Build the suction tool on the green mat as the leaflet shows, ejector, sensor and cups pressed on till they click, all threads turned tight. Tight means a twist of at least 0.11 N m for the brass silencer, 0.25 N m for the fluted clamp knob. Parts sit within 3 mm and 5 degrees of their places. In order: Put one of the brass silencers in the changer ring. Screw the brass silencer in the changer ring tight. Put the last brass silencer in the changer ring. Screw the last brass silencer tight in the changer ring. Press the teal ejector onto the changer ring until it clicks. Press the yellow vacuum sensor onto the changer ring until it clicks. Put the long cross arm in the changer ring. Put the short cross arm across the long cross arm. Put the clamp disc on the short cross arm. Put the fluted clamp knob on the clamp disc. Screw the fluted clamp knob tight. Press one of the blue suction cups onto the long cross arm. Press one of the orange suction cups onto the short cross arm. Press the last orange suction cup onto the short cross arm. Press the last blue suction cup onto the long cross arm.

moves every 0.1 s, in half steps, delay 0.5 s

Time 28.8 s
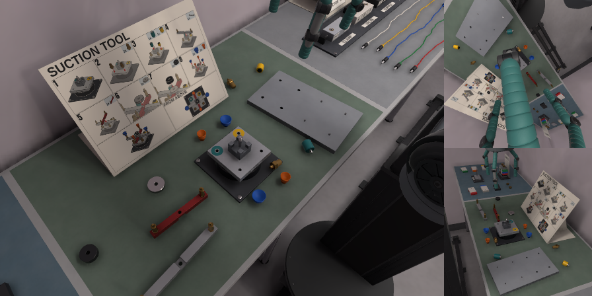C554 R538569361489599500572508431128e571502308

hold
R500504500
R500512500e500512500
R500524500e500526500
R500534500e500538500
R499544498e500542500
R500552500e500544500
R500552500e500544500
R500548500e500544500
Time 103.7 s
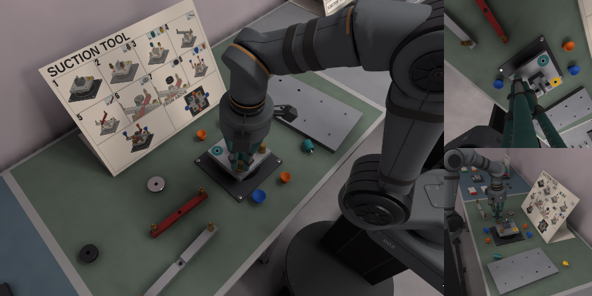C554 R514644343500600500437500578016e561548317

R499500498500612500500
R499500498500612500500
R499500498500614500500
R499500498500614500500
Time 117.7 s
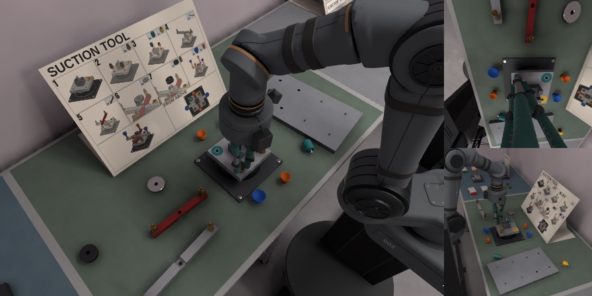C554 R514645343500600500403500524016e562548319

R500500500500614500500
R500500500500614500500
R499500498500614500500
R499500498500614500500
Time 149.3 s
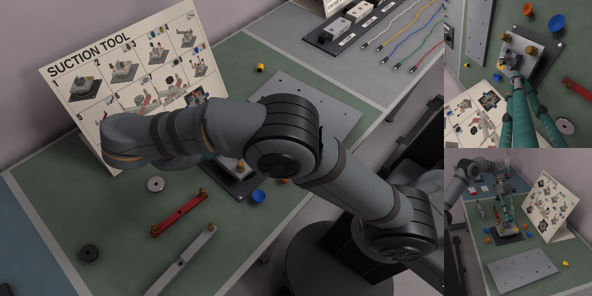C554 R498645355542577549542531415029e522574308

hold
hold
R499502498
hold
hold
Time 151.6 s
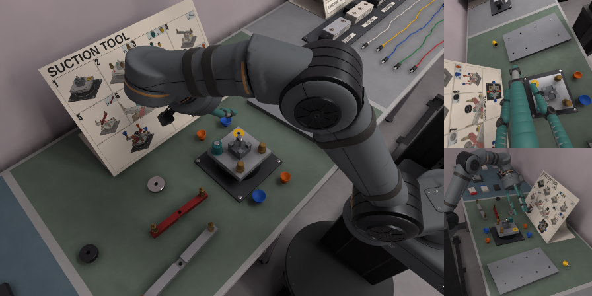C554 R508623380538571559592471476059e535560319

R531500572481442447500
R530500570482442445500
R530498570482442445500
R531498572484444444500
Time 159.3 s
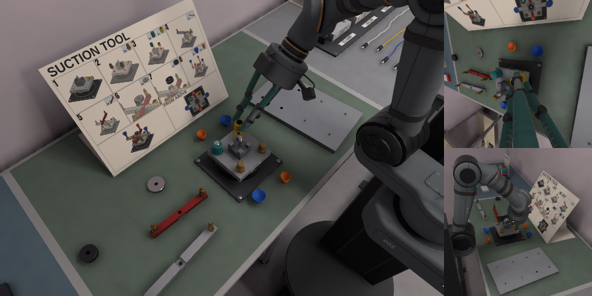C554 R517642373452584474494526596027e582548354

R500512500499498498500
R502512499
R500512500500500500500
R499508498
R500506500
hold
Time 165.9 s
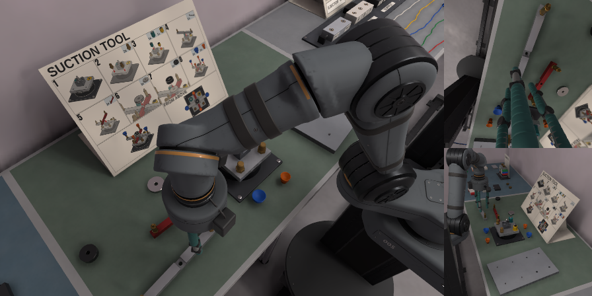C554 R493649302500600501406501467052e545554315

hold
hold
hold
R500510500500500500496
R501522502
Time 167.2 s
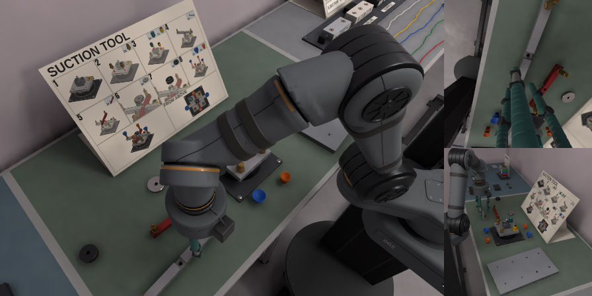C554 R492658303500600501405500469050e542556314

R500500500500500500460
R500500500500500500460
R500500500500500500460
R500500500500500500460
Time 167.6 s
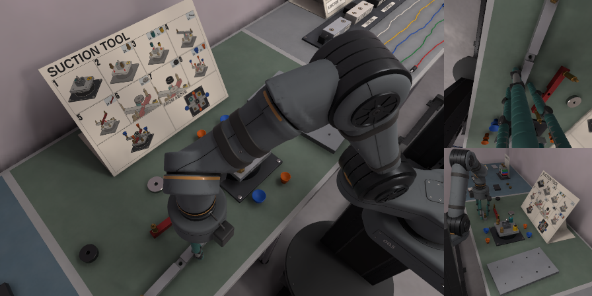C554 R492661303500600500405500469048e541557314

hold
hold
hold
hold
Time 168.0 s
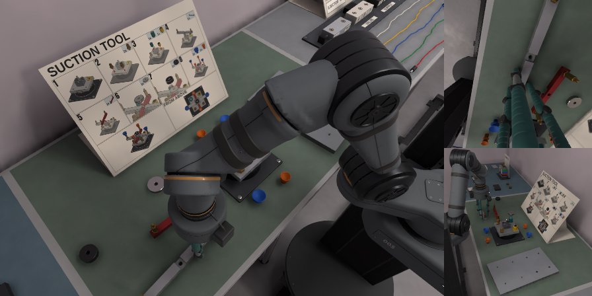C554 R492661303500600500405500469036e540557314

hold
hold
R500490500
R500480500
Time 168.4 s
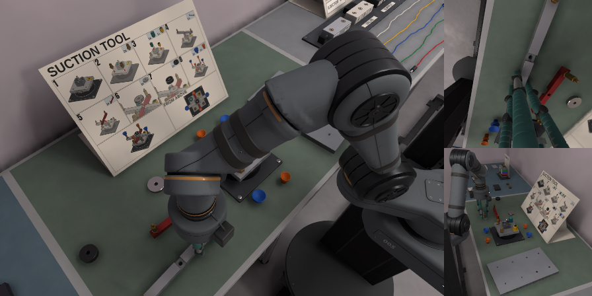C554 R492661303500600500405500468031e540557314

R500462500
R503444503
R505426509
R509414516
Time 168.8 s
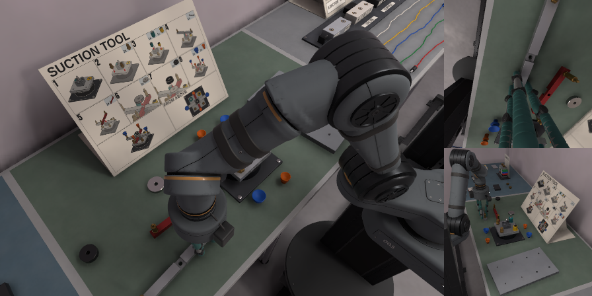C554 R492660303500600501405500469030e541556314

R513406525
R518406534
R524422547500502500500
R531442560
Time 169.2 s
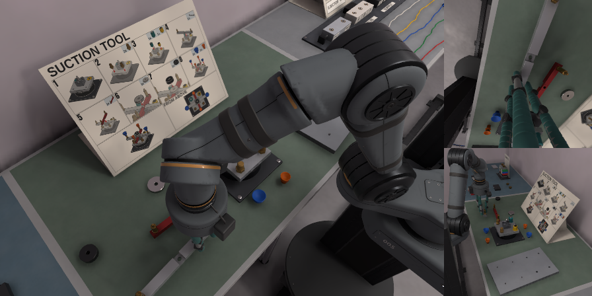C554 R493649304500600501405500469030e546554315

R540464576
R545482587500504500500
R550494594
R550498596499502498500
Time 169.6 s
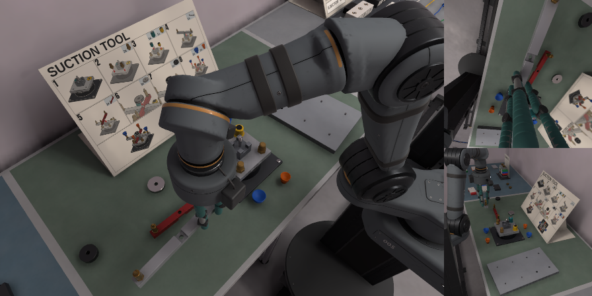C554 R498629313499600500405499469030e555550320

R552500595499502498500
R552500595500504500500
R552498595
R550500594502504499500
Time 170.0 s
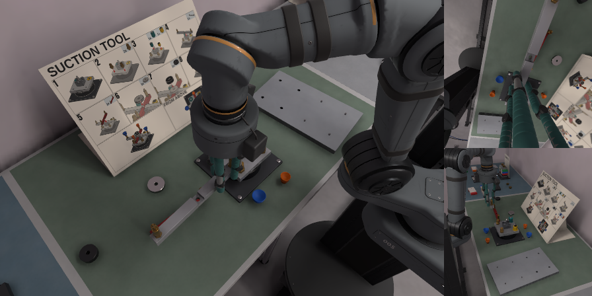C554 R507625329499600500404499471030e565548328

R545504587
R540508576
R528514554500502500500
R518518534
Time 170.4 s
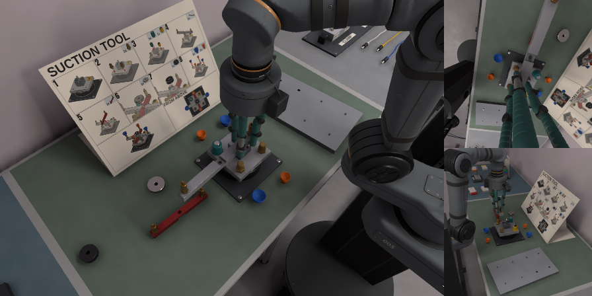C554 R518626349499600500404499472030e574547336

R508518514
R503512503
hold
R498500499
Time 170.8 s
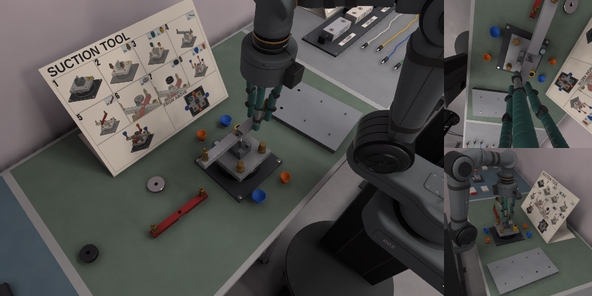C554 R526628366500600500403500474030e579547342

hold
hold
hold
R502500501
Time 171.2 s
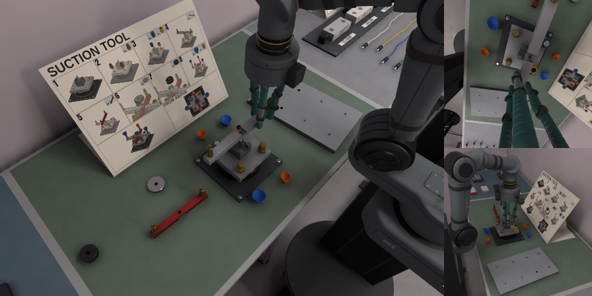C554 R527631368500600501403501474030e579547343

R502504501501500502500
R502508501499500504500
R502510499
R501510502501500502500
R500508500
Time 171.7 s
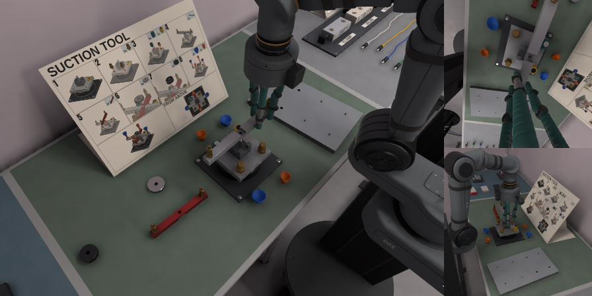C554 R527631368500600501403500474030e579547343

R500506500
R500504500
hold
hold
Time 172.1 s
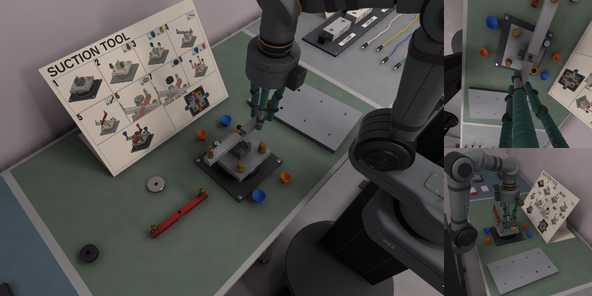C554 R527633368499600501403499474030e580547343

hold
R500504500
R500510500
R500516500
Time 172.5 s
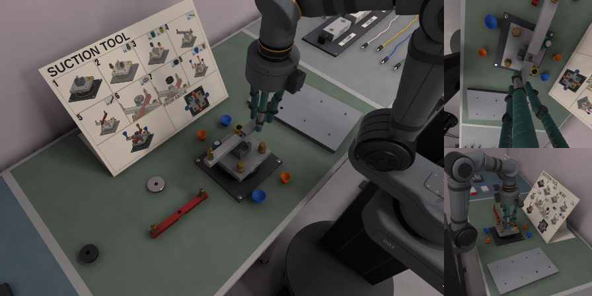C554 R527634368499600501403499474030e579547343

R500520500
R500520500
R500518500
R500516500
R500514500
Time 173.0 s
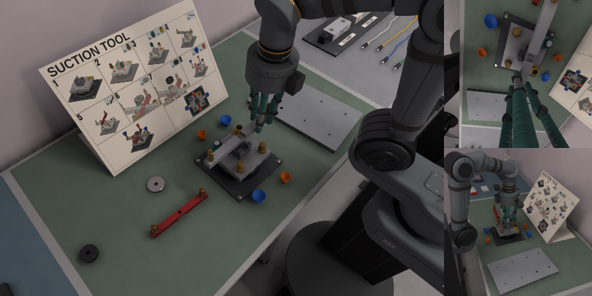C554 R527636368499600501403499474030e579547343

R500510500
R500506500
hold
hold
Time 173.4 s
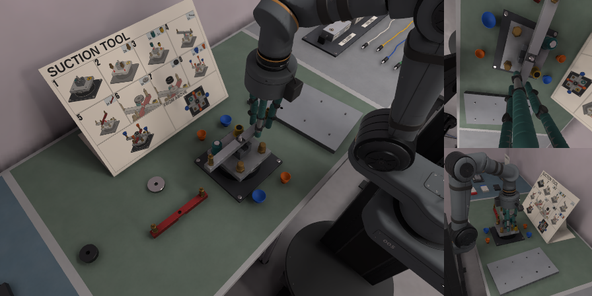C554 R527641368499600502403499474030e578547343

hold
hold
R500500500500500500510
hold
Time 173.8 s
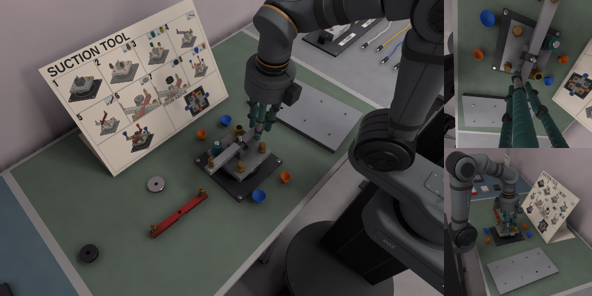C554 R527642368498600501403499474030e577547344

hold
hold
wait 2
R500492500
R500480500
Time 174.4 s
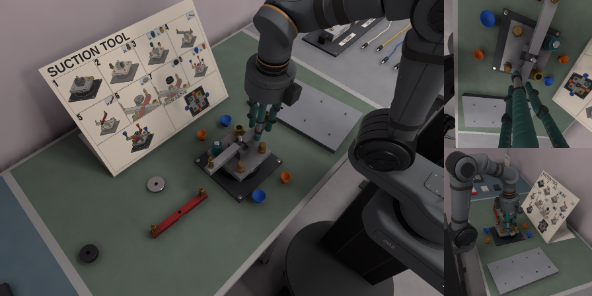C554 R527642368499600501403499474040e577547344

R499466498
R494456493
R482458480
R467466466499502498506
R450478448
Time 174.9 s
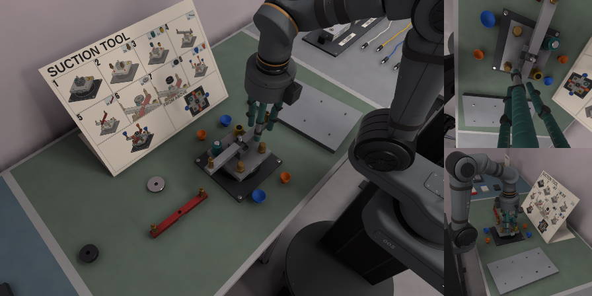C554 R527640368498600501403499474040e578547343

R435490433500504500500
R429498427500504500500
R428500423
R426502423498502501500
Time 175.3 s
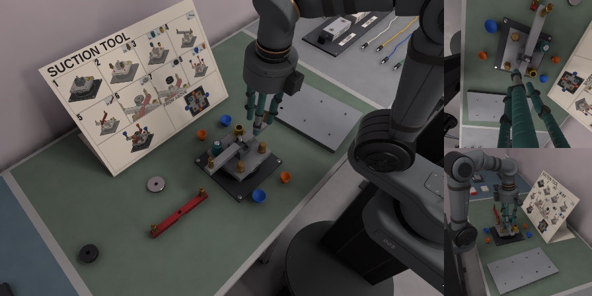C554 R524632364498600501403499475042e578547341

R429504425498502501500
R432516430498504501500
R440530436
R452548449
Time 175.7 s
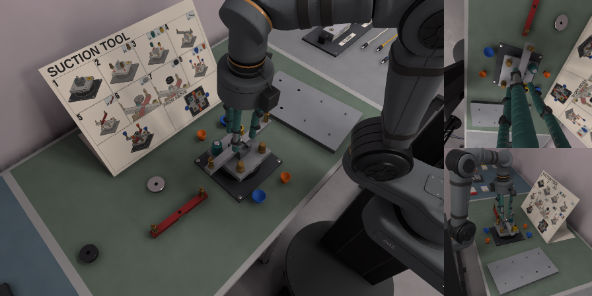C554 R507630347499600501403500477047e566548336

R464562462
R477562477501502502500
R488554489
R495538497499500502500
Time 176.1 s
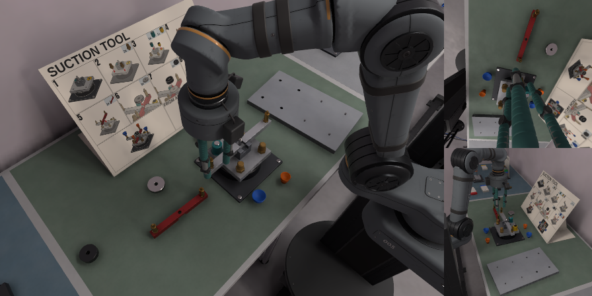C554 R495633333500600501402500479047e552551329

R500522500
hold
R500502500
hold
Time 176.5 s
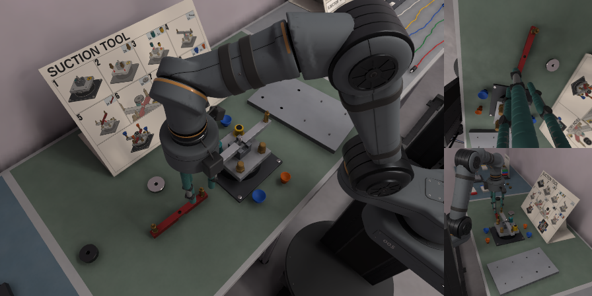C554 R489646327500600501402501480047e544555326

hold
hold
R501510502500500500496
R501522502
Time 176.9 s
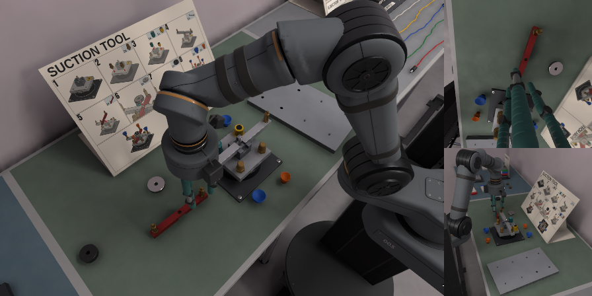C554 R489649327499600500402499480047e544555326

R501534502
R499540502
R501538502e486512508
R501530502
R501522502
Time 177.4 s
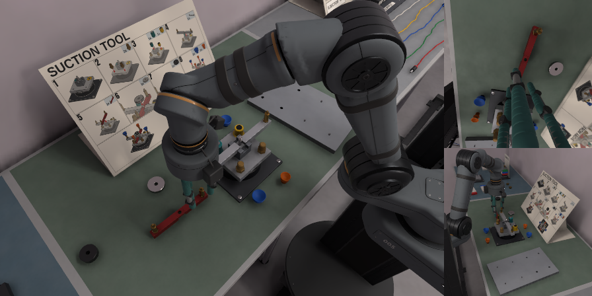C554 R489652328499600500402499480043e543555327

R500514500
hold
hold
R500500500500502500460
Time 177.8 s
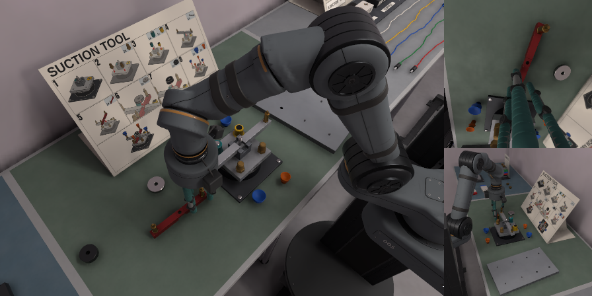C554 R489659328500600500402500480042e540557328

R500500500500500500460
R500500500500500500460
hold
hold
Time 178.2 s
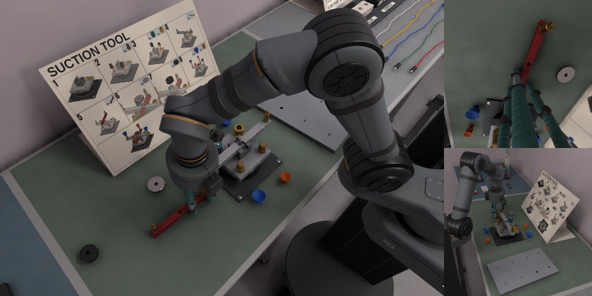C554 R489661328499600500402499480042e539558328

hold
hold
hold
hold
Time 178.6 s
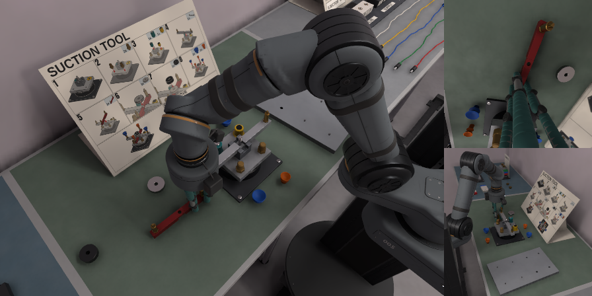C554 R489661328499600500402499480026e539558328

hold
R500490500
R500478500
R499460498
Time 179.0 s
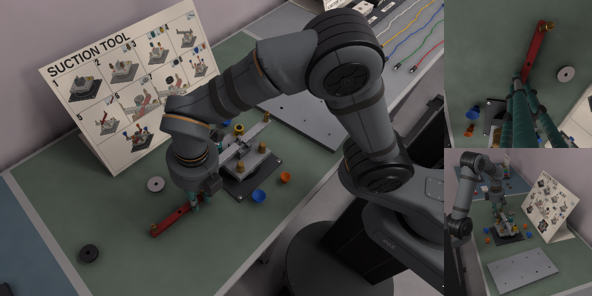C554 R489661328499600500402499481025e539558328

R502440499500502500500
R505422503500506500500
R507410504500510500500
R512402507500516500500
R515398508500520500500
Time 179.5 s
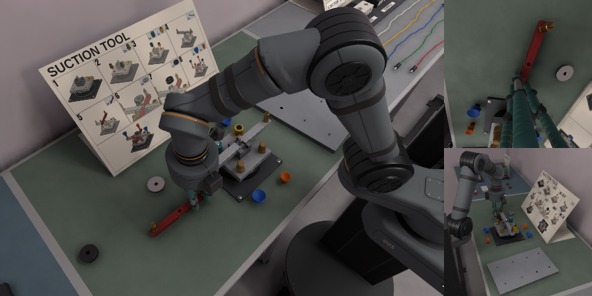C554 R489658328500600500402500480025e541557327

R520408511499526498500
R525428514499532498500
R530456518500540500500
R537476521500548500500
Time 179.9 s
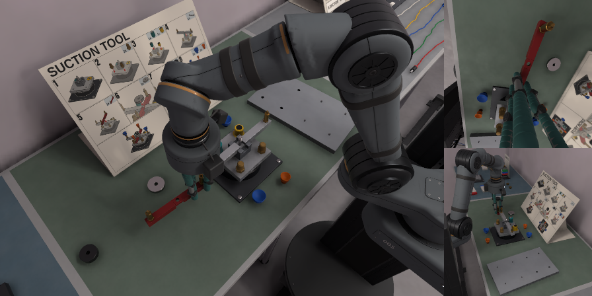C554 R491638329499600500401499488025e548553327

R542490523499552498500
R544496523499554498500
R544500523500556500500
R544500523500556500500
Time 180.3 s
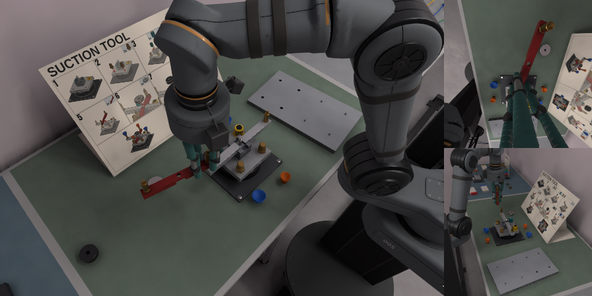C554 R496622332499600500401499512025e555550328

R544498525499554498500
R543500525499554498500
R543504525500554500500
R542508523502554499500
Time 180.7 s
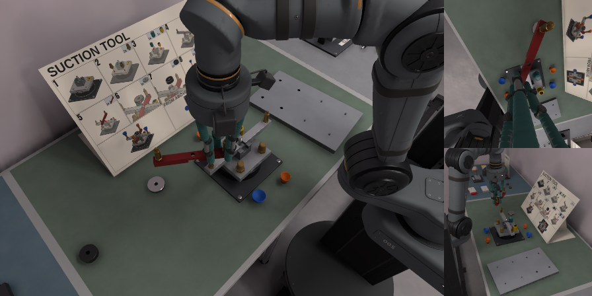C554 R504621336499600500411499546025e564548328

R540520522502550499500e531498500
R535532519500544500500
R527538515500532500500
R517536510500520500500
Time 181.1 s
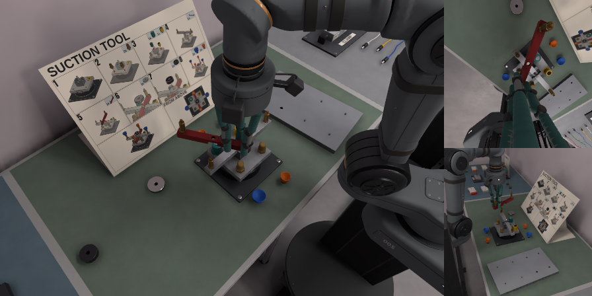C554 R515622342499600500441500581025e572547328

R507528502500510500500
R501516502
R500506500
hold
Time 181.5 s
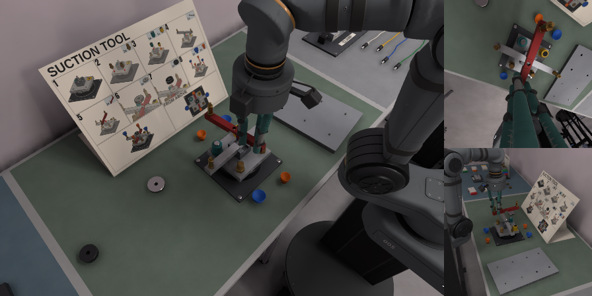C554 R522627346499600500468500595025e577547328

hold
hold
hold
R500502500502500499500
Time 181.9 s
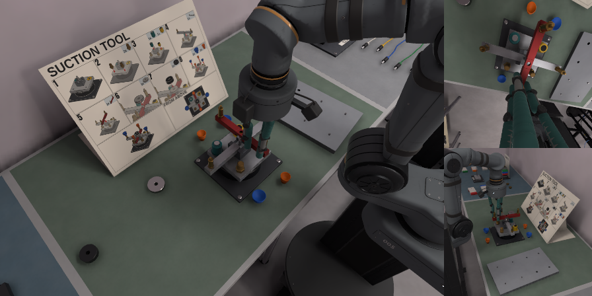C554 R523633347500600500475500597025e577547327

R498506501504500499500
R498508501
R500510500502500499500
R500510500
R500508500
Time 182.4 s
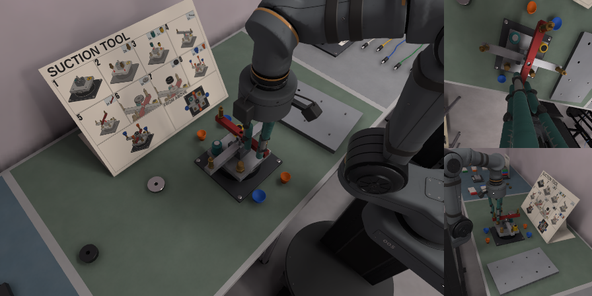C554 R523633347499600500474500597025e577547327

R500506500
R500504500
R500502500
hold
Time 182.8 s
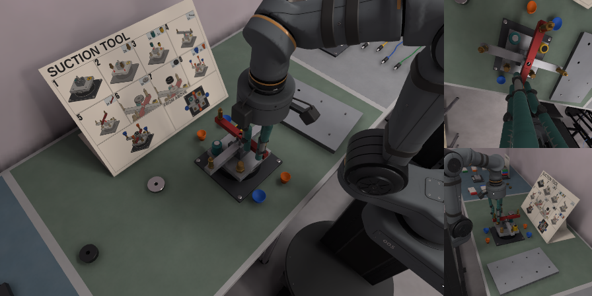C554 R523635347500600502474498597025e576547327

hold
R500502500
R500504500
R500506500
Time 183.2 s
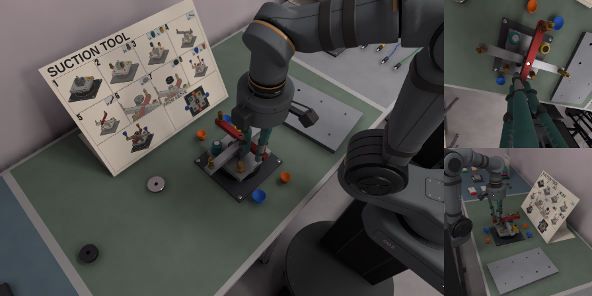C554 R523636347500600502474498597025e575547327

R500506500
R499506502
R499504502
R496502501
